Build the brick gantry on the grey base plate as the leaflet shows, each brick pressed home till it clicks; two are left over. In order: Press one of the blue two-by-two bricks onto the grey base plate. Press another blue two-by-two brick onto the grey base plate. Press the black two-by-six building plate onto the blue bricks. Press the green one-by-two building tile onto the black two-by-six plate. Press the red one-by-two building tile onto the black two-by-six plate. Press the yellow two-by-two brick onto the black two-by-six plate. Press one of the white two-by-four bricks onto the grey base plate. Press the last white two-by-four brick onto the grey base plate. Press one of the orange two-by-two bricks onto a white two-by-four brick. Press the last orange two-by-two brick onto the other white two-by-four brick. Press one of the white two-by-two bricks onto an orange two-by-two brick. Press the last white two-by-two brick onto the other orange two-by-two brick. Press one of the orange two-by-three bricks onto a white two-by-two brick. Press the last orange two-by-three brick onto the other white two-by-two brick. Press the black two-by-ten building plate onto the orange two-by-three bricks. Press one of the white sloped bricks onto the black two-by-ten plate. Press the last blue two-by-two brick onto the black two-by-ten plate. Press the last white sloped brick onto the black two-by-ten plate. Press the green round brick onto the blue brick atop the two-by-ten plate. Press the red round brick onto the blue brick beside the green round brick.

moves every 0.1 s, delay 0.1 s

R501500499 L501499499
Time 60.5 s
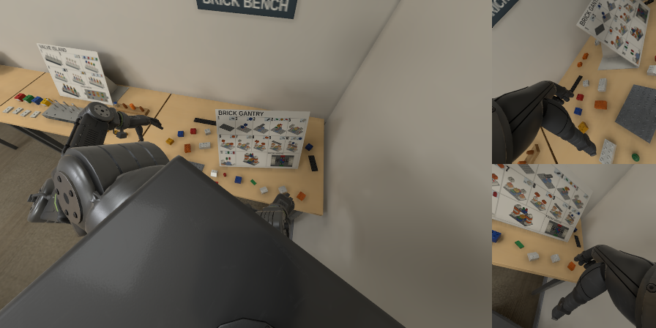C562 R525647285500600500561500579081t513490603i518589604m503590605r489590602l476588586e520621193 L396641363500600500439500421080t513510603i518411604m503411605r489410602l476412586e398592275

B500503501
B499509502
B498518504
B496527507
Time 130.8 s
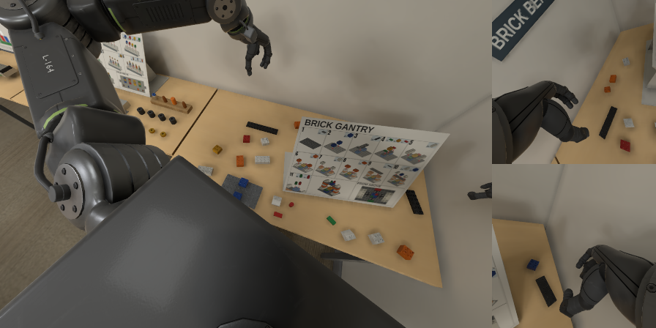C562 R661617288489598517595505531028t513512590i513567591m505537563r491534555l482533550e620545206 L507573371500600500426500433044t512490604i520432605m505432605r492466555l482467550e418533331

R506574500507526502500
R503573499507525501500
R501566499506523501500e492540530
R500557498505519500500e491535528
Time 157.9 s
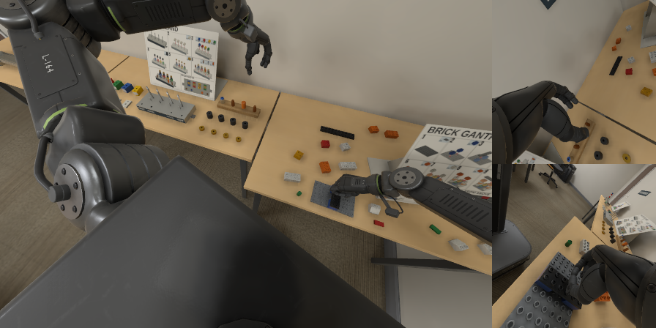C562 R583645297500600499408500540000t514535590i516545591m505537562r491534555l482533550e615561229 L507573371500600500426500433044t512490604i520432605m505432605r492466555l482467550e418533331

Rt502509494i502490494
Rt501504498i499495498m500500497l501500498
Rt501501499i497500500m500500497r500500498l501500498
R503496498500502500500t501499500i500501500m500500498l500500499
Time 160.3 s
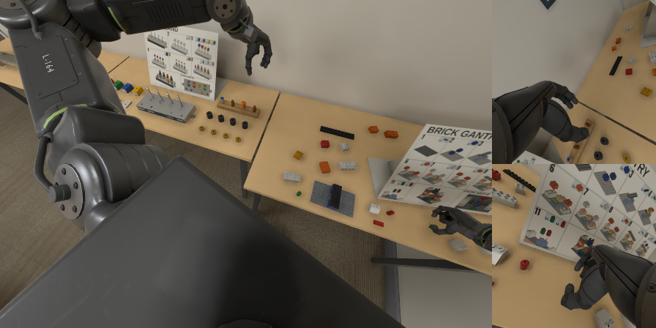C562 R659645271486599505562505578016t514519591i514559592m505537562r492534555l482533550e619556197 L507573371500600500426500433044t512490604i520432605m505432605r492466555l482467550e418533331

R538521486501530501500
R526522491501523500500e498517515
R514520495500515500500
R506514498500508499500
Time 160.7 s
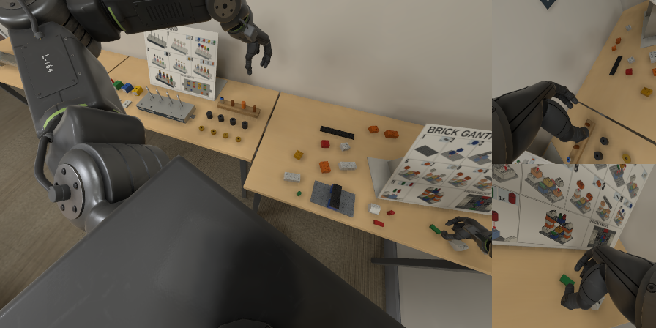C562 R667651268487599509580505560016t514519591i514559592m505537562r492534555l482533550e619561201 L507573371500600500426500433044t512490604i520432605m505432605r492466555l482467550e418533331

R501508499
hold
hold
R499500500500500500500
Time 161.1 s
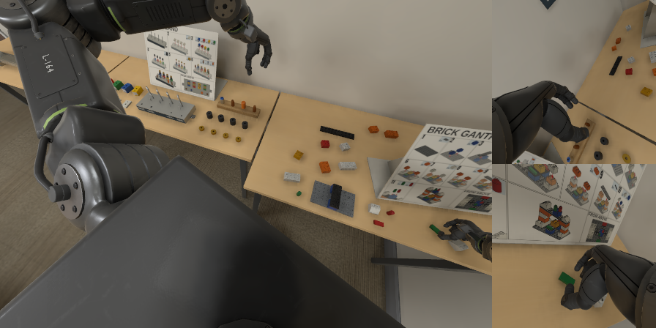C562 R668653268488599509581505559016t514519591i514559592m505537562r492534555l482533550e619563202 L507573371500600500426500433044t512490604i520432605m505432605r492466555l482467550e418533331

hold
hold
hold
R501505501
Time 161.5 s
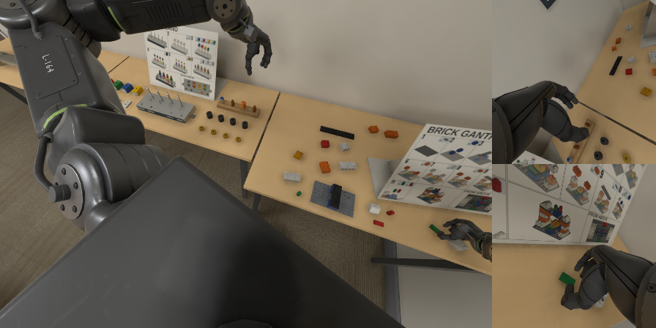C562 R668653268487599509581505559016t514519591i514559592m505537562r492534555l482533550e618563203 L507573371500600500426500433044t512490604i520432605m505432605r492466555l482467550e418533331

R503510503499499500500
R503515503
R502516501
R500514500
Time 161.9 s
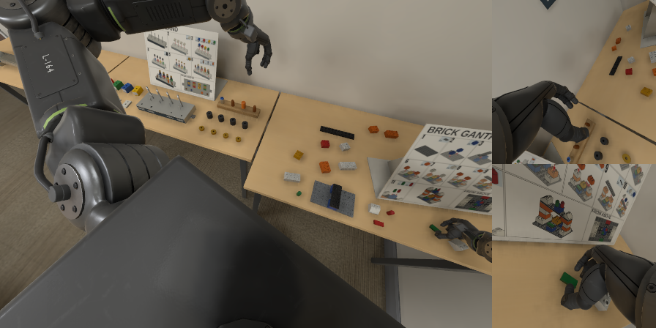C562 R669658269487599508580506559016t514519591i514559592m505537562r492534555l482533550e618567206 L507573371500600500426500433044t512490604i520432605m505432605r492466555l482467550e418533331

R500510499
R499506499
R499504499
hold
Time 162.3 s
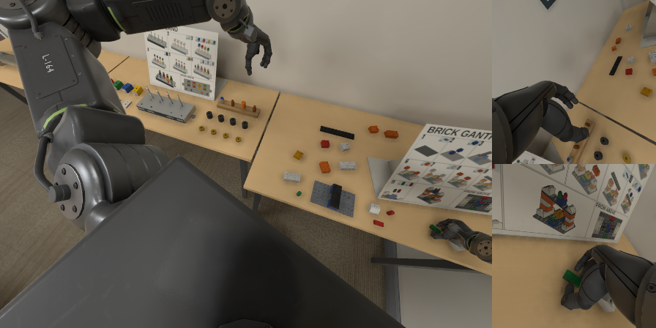C562 R669660269487599508580505559016t514519591i514559591m505537562r492534555l482533550e617569207 L507573371500600500426500433044t512490604i520432605m505432605r492466555l482467550e418533331

hold
hold
Rt500503500i500498501
Rt500505500i500496501
hold
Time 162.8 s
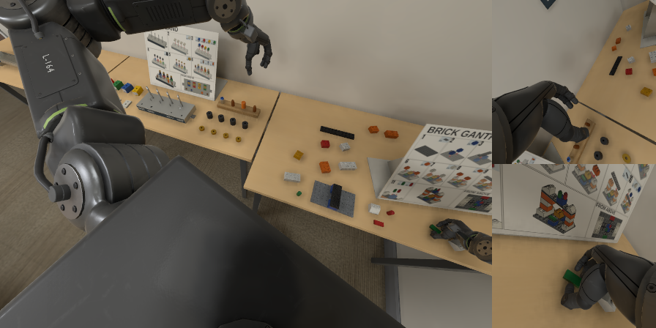C562 R669660269488599508580505559012t514522591i514557591m505537562r492534555l482533550e617569207 L507573371500600500426500433044t512490604i520432605m505432605r492466555l482467550e418533331

Ri500496501
Rt500502500i500496501
Ri500496501
Rt500502500i500496501
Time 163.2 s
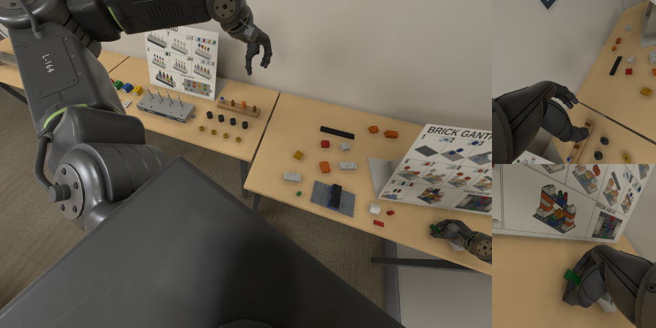C562 R669660269488599508580505559007t514525591i515552591m505537562r492534555l482533550e617569207 L507573371500600500426500433044t512490604i520432605m505432605r492466555l482467550e418533331

Rt500503500i500496501
Rt500501500i500498501
Rt500501499i500499499
Rt501503498i501496498m500500498r500500498l501500498
Rt501506497i501494497m500500497
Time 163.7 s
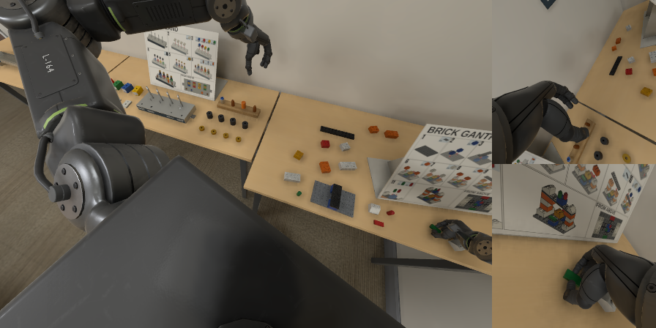C562 R669660269487599508580505559006t514526590i515551591m505537562r492534555l482533550e617569207 L507573371500600500426500433044t512490604i520432605m505432605r492466555l482467550e418533331

Ri501495498r500500497
Rt501506498i501494498m500500497l500500498
Rm500500497r500500498
R499498499r500500498l500500498
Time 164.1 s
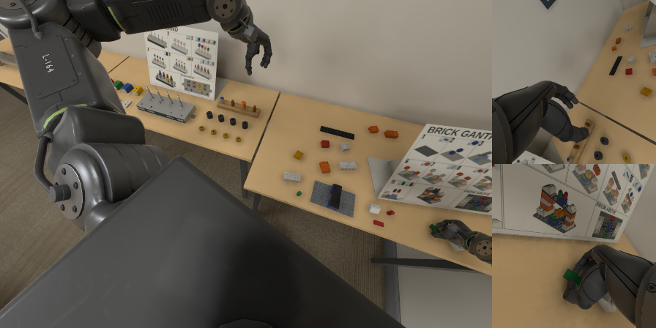C562 R669660269487599508580505559005t515526590i515550591m505537558r492533552l482533547e617569207 L507573371500600500426500433044t512490604i520432605m505432605r492466555l482467550e418533331

R499496499m500500497r500500498l500500498
R499493499
R499490499t500507497i501493497m500500498r500500498l500501498
R498488499m500500498r500501498
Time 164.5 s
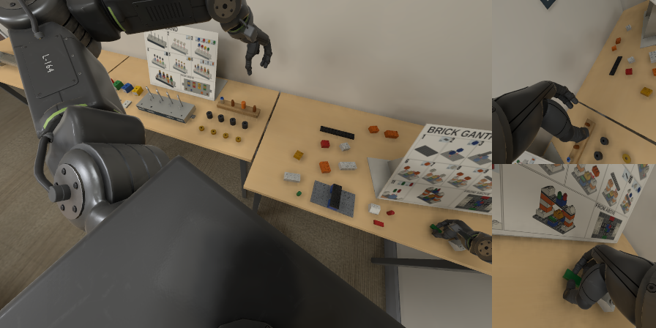C562 R669658269487599508580506559005t515526590i515550591m505537555r492533549l482534545e617568207 L507573371500600500426500433044t512490604i520432605m505432605r492466555l482467550e418533331

R498487499
R498487500t500505499i501495498m500501498r500501499l500501499
R499488499t500503499i500497498r500501499
R499491499m500500501r500501500
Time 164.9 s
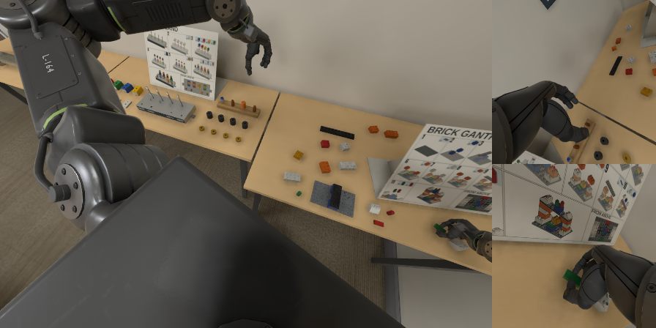C562 R669655269487599508580505559005t514526591i515550592m505538553r492535548l482535544e618565205 L507573371500600500426500433044t512490604i520432605m505432605r492466555l482467550e418533331

Rm500499502r500501501l500499501
hold
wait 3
R498499500
hold
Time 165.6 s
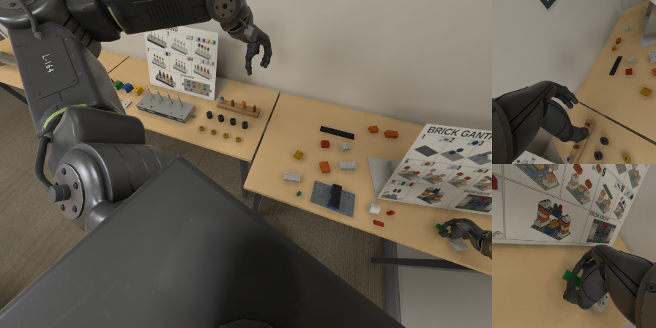C562 R669654269487599508580506559005t514526591i515550591m505537555r492535549l482534544e618564204 L507573371500600500426500433044t512490604i520432605m505432605r492466555l482467550e418533331

R498498500
hold
hold
hold
R495490501501499500500
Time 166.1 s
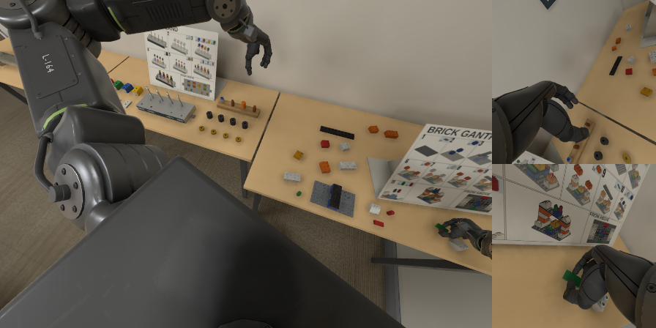C562 R669653269487599508580506559005t514526591i515550591m505537555r492535549l482534544e618564204 L507573371500600500426500433044t512490604i520432605m505432605r492466555l482467550e418533331

R489481504501497501500
R476474510501494501500
R462473516502491502500
R450476522502490503500i501496499m500500501l501500501e502483490
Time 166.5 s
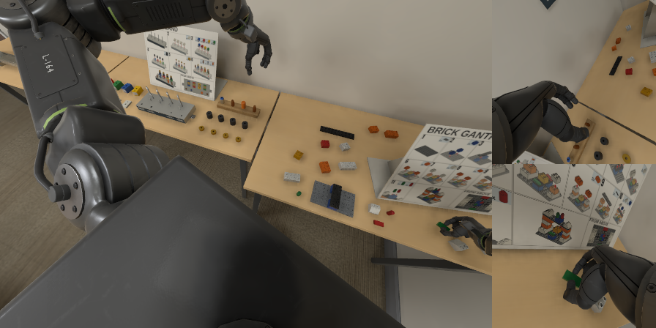C562 R665648271486599508578506563005t514526591i515550591m505537555r492535549l482534544e619560200 L507573371500600500426500433044t512490604i520432605m505432605r492466555l482467550e418533331

R443480526502489504500t500504498i501495498l501500500
R439485527502488504500t500505498m500501499r499500499l500501499
R437489527502488504500t501506497i501494497
R437491527502488505500t501507497m500500498r500501498
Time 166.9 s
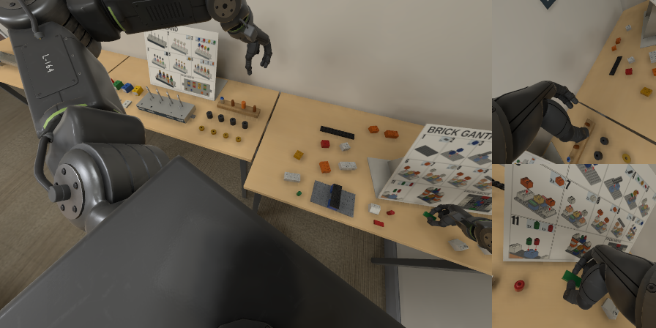C562 R647642279482598508569506572005t514526591i515550591m505537555r492535549l482534544e619556198 L507573371500600500426500433044t512490604i520432605m505432605r492466555l482467550e418533331

R437493528502488505500i501493497m500500498e501499513
R437495528502488505500l500500499
R437497528502488505500
R438498527502488504500
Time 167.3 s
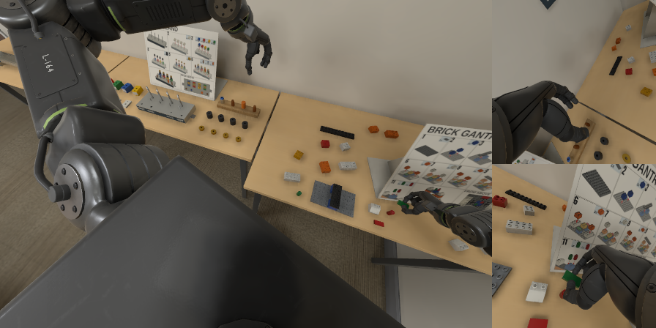C562 R627639288477597508559508580005t514526591i515550592m505538553r492536547l481535543e620556202 L507572371500600500426500433044t512490604i520432605m505432605r492466555l482467550e418533331

R438500527502488504500
R438502527501488504500
R439503527501489505500e496509533
R441506526501489505500e495508535
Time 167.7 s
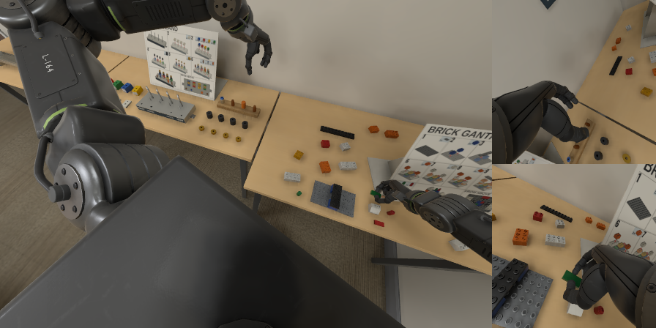C562 R607640297472596505547509588005t514526591i515550592m505538553r492536547l481535543e619560210 L507572371500600500426500433044t512490604i520432605m505432605r492466555l482467550e418533331

R446507524501490504500t500506498i501494497
R457512519501492503500t500504499i501496498
R469514513501494502500t500503499i501497498m500500501r500499501l501500501
R483514507501496502500m500500502r500499502l501500502
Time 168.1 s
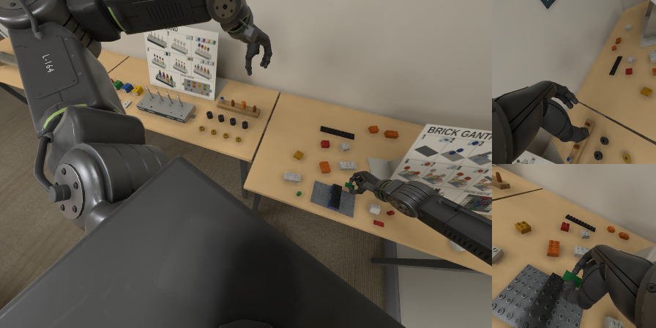C562 R590643305467594503537510592005t514526591i515550592m505538553r492536547l481535543e617564220 L507573371500600500426500433044t512490604i520432605m505432605r492466555l482467550e418533331

R492512502m500500503
R498508500
R499505499500500500500
hold
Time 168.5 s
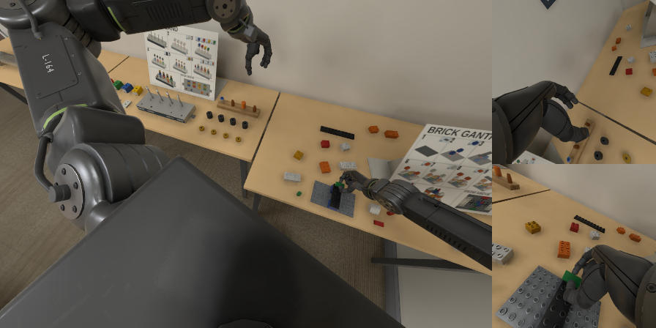C562 R587647306466594502535510593005t514526591i516550591m505538556r492535549l482535545e616566222 L507573371500600500426500433044t512490604i520432605m505432605r492466555l482467550e418533331

R500501499
hold
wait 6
R501500498
hold
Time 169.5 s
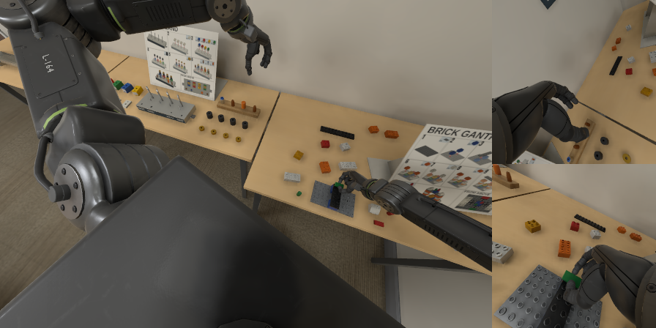C562 R587647306466594502535511593006t514526591i516550591m505538556r492535549l482535545e616566222 L507573371500600500426500433044t512490604i520432605m505432605r492466555l482467550e418533331

hold
hold
hold
R501503499500501499500
R503506499499501499500
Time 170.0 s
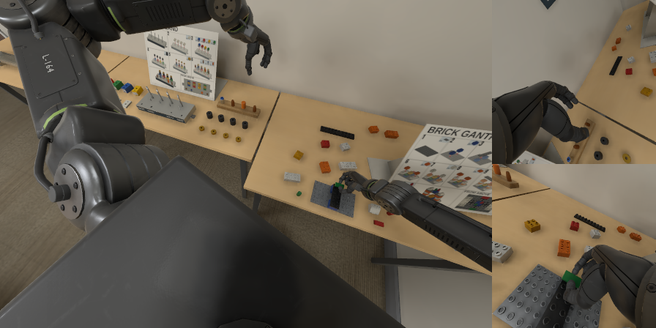C562 R587648306466594502535511593006t514526591i516550591m505538556r492535549l482535545e616566221 L507573371500600500426500433044t512490604i520432605m505432605r492466555l482467550e418533331

R503506499
hold
hold
R500500499
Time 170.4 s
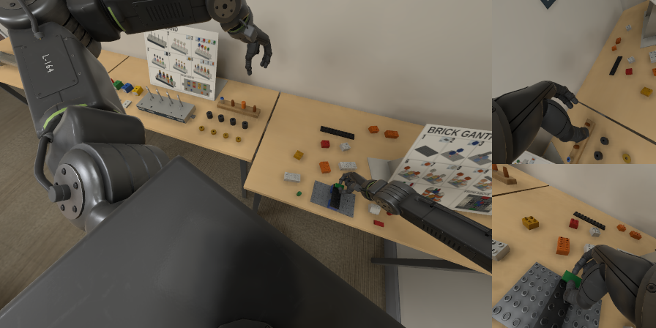C562 R588649306467594501536511593006t514526591i516550591m505538556r492535549l482535545e616567222 L507573371500600500426500433044t512490604i520432605m505432605r492466555l482467550e418533331

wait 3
R499500500501501500500
R499501500501501499500
R498502500
R498502499
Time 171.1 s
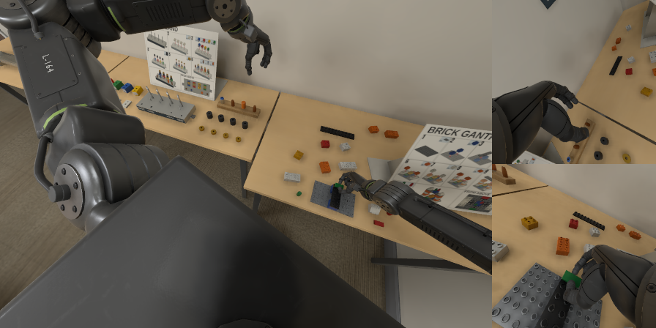C562 R588650307467594502537510593006t514526591i516550591m505538556r492535549l482535545e615568222 L507573371500600500426500433044t512490604i520432605m505432605r492466555l482467550e418533331

R499501500
R500501501
R502500501
R502500500t501504498i500498499r500500501l500499501
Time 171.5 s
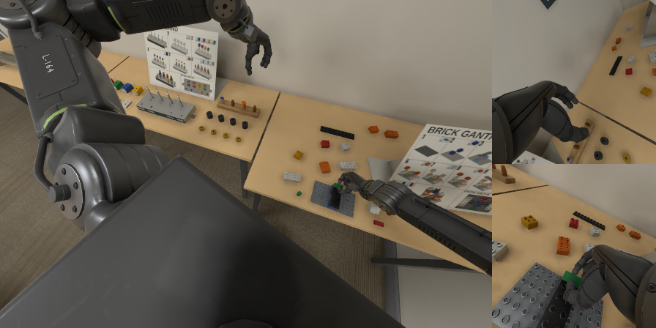C562 R588650307468595502537510592006t514525591i516549591m505538556r492535549l482535545e615568222 L507573371500600500426500433044t512490604i520432605m505432605r492466555l482467550e418533331

R502500498
R500500496
R499502497
R498503498
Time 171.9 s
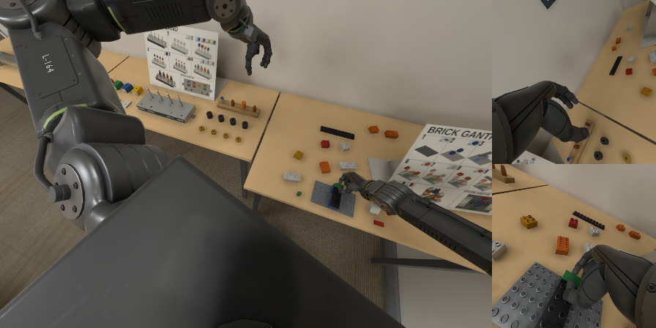C562 R588651307468595503537510592005t515526591i515550591m505538556r492535550l482534546e615569222 L507573371500600500426500433044t512490604i520432605m505432605r492466555l482467550e418533331

R499503500
Ri501496499
Rt501505499r500500499l500501499
Rt501506498i501495498m500500499r500500498l500501498
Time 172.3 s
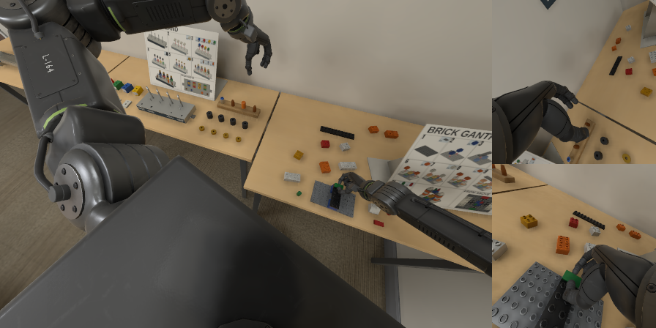C562 R588651307468595503537510592006t515525590i516550591m505538556r492535550l482534545e615569222 L507573371500600500426500433044t512490604i520432605m505432605r492466555l482467550e418533331

Rm500500498
Rt500508497i500494498r499501498
Rm500500498l500500499
Rt501508497
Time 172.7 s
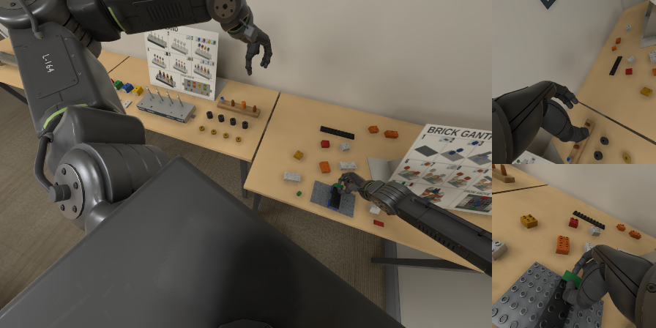C562 R588651307468595503537510592006t515525590i515550591m505538553r491536548l482535543e615569223 L507573371500600500426500433044t512490604i520432605m505432605r492466555l482467550e418533331

Ri501494497r500500499
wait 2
R499501499t501504499i501497499
R499500499t500501500i500500501
Rt500499500i500501500
Rt500498500i500502500
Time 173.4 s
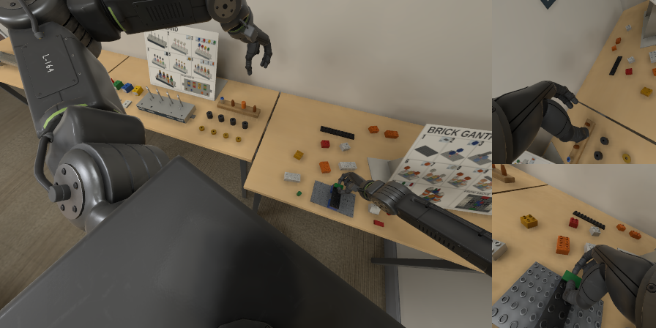C562 R588651307468595502537510592007t515525590i515550591m505538553r491536547l481535543e615569222 L507573371500600500426500433044t512490604i520432605m505432605r492466555l482467550e418533331

R499498499t500497500i500503499
R500495499t499496500i499503500
R500491499t499492501i498509500m500499503r500498502l500500502
R500489499t499495500m500499506r500498505l500499503
R500488499m500498506r500498505l501499505
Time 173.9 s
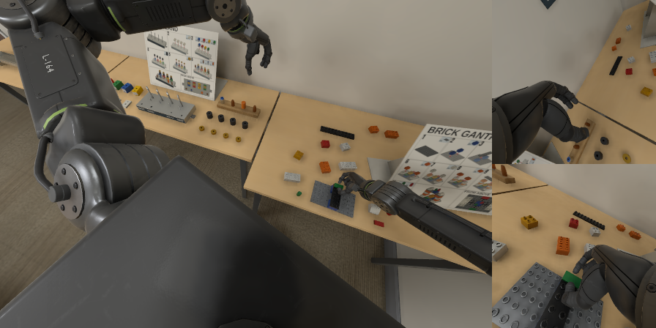C562 R588649307468595502537510592015t514519591i514556591m505537554r491535548l481535544e615568222 L507573371500600500426500433044t512490604i520432605m505432605r492466555l482467550e418533331

R500488499m500500505r500500503l501499504
Ri500501500m500500504r500500502l500500502
R499495499r500500502l500500501
Rl500499502
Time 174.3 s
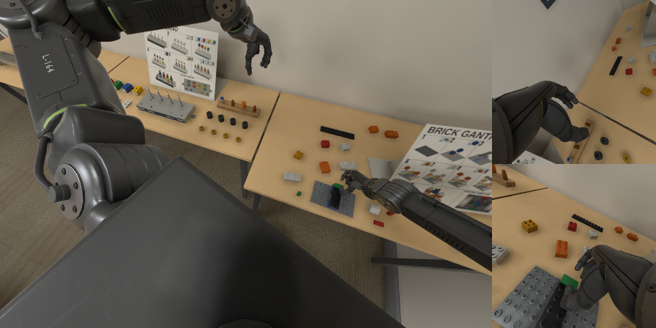C562 R588646307468595503537510592018t514517590i514561591m505536561r491534553l482534548e616566221 L507573371500600500426500433044t512490604i520432605m505432605r492466555l482467550e418533331

Rr500500502l501499502
Rr500500502
hold
R500500499500500499500t501505500i501495500
R500500499500500496500
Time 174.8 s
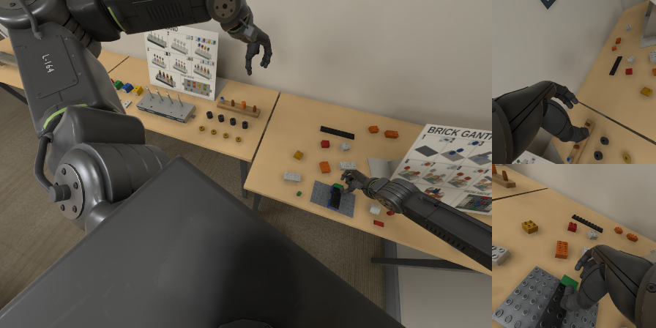C562 R588646307468595502537510592017t514518590i514560591m505536562r492534555l482533550e616566221 L507573371500600500426500433044t512490604i520432605m505432605r492466555l482467550e418533331

R500501499500500493500i500495500
R499501499500500491500i500495500
R499501499499499490500t500502500i500495500
R499501499499499490500i501495500
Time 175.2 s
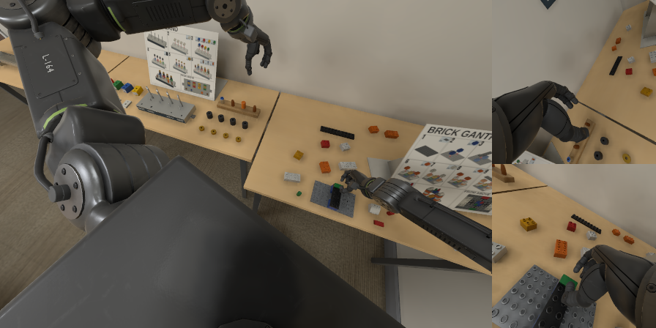C562 R588647307477597502537507593009t515523591i515552592m505536562r492534555l482533550e616568222 L507573371500600500426500433044t512490604i520432605m505432605r492466555l482467550e418533331

R500501499499499490500t500503500i501495500e498500508
R500501499500500490500t500503500i501495500
R500501499500500490500t500504500i500495500
R499501499500500490500i500495500
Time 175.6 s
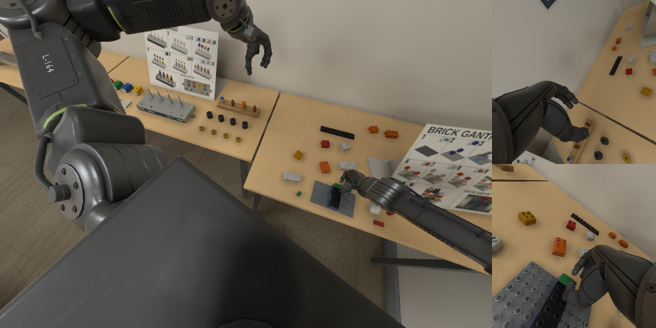C562 R589647307489599501537503593002t515527591i516547592m505536562r492534555l482533550e615568223 L507573371500600500426500433044t512490604i520432605m505432605r492466555l482467550e418533331

R499501499499499490500t500503500i500495500
R499501500499499490500t500504500
R500503500499500492500t500504500
R500506499500500495500t500505500
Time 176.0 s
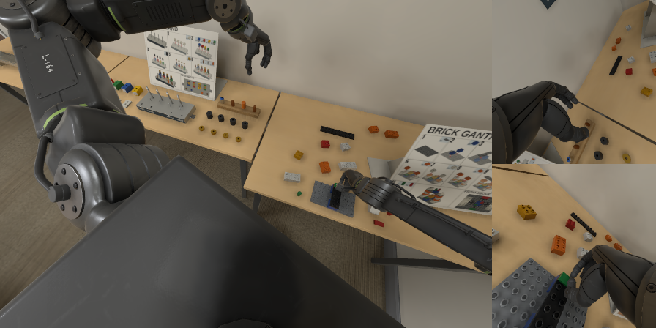C562 R589648307499600500537500593000t515531591i516543592m505536562r492534555l482533550e614569225 L507573371500600500426500433044t512490604i520432605m505432605r492466555l482467550e418533331

R500508499t500505500
R500508498t500505500
R500508499t500500499i500498499
R500508498t501502498i501496498m500500499r500500499l500500499
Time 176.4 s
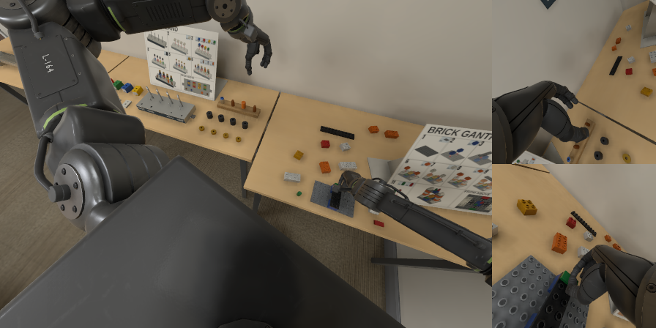C562 R589650307500600500537500593000t514534591i516543592m505536562r492534555l482533550e614571226 L507573371500600500426500433044t512490604i520432605m505432605r492466555l482467550e418533331

R500509499t501505497i502493496m500500498r500500498l500500498
R500509498t502509495i502491494m500500497
Rt502510495i501491495m500500497r500500498l501500498
Ri499493496m500500497r500500498l501501498
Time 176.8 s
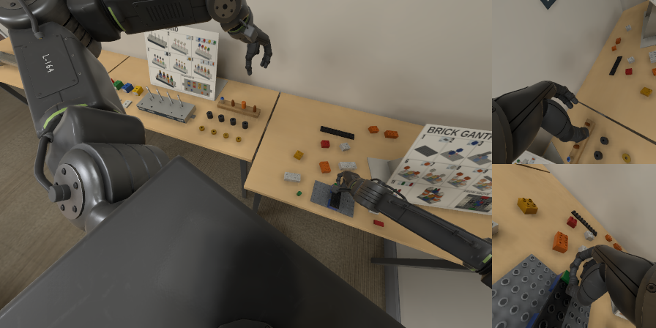C562 R589651308500600501537499593000t513534589i517541590m506536559r492534553l482533548e614572227 L507573371500600500426500433044t512490604i520432605m505432605r492466555l482467550e419533332

R501505498i501492496m500500497r500500498
R502500498r500500498l500500498
R502492498m500500497r500500498l500500498
R502482498r500500498e504487499
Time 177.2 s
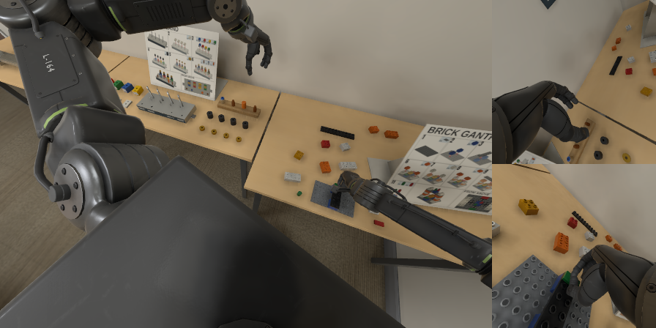C562 R589650307500600500537500593000t513534590i516541591m506536555r492534551l482533546e613571226 L507573371500600500426500433044t512490604i520432605m505432605r492466555l482467550e418533331

R501478499m500500498r500500498l500500498
R499482498t503510495m500501498r500501498l500501498
hold
Rr500501499
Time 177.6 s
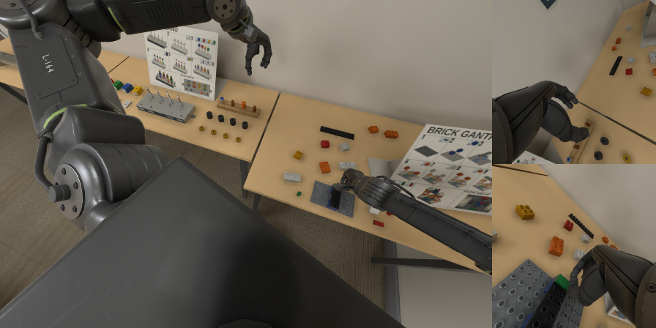C562 R589645307500600500537500593000t513534590i516541591m506537553r492534548l482534544e615568225 L507573371500600500426500433044t512490604i520432605m505432605r492466555l482467550e418533331

Rm500501499r500501499l500501499
Rt503508496i502493496m500501499r500501498
Rt502502499i501499499m500501498l500501499
Rt502501499m500500501r500501500l500500501
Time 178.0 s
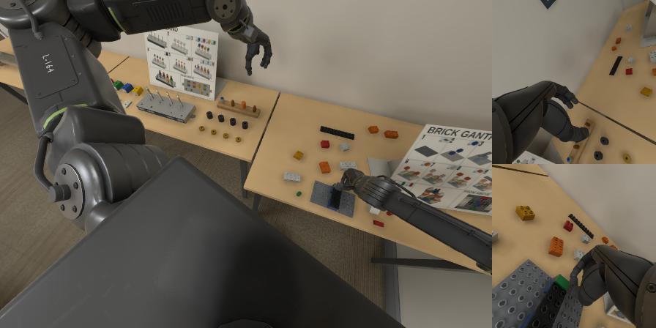C562 R589645307500600500537500593000t513534590i516541591m506538552r492535547l482535543e614568225 L507573371500600500426500433044t512490604i520432605m505432605r492466555l482467550e418533331

R500498498500501500500i501500499r500500501
R503493497500505500500t500495501i499505501m500499504l501499502
R506487493500510501500t498486502i498516501m500498506r500499505l501498503
R513485486500519502500t498479501i497524501m500500506r500499504l501498505
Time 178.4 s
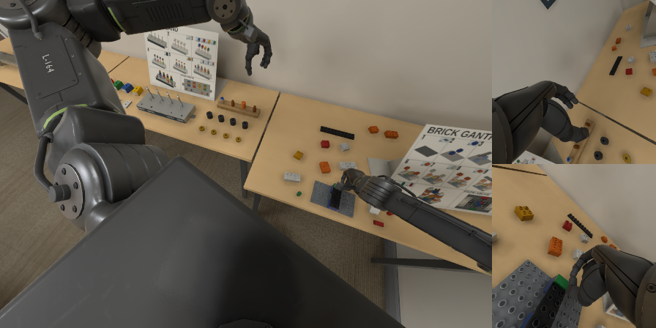C562 R590643306499600500543500590006t513526592i516551592m506537557r492535550l482533545e615567225 L507573371500600500426500433044t512490604i520432605m505432605r492466555l482467550e418533331

R520485477501527503500i497521500m500500505r500499506
R526489471501533503500t500488500i498512499m500500505l500500503e505499480
R529493467501536503500t501496499r500499503e504501479
R530497466501537503500r500500502l500500501e503502480
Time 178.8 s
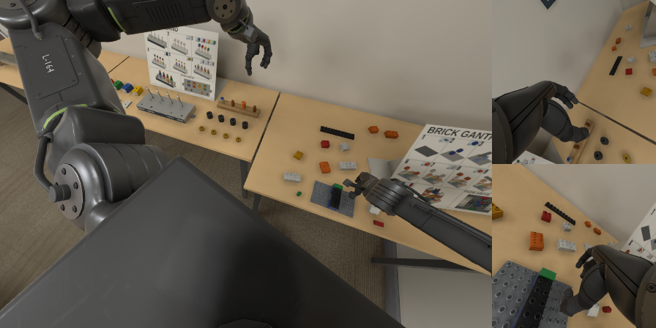C562 R598639297496600502572501569029t513511591i513568591m506536562r492534555l482533549e617567218 L507573371500600500426500433044t512490604i520432605m505432605r492466555l482467550e418533331

R530500466502537503500l500500501e502503480
R530503466502537502500i500499500e502503481
R530505465502537502500e501503483
R529508465502537502500e502497489
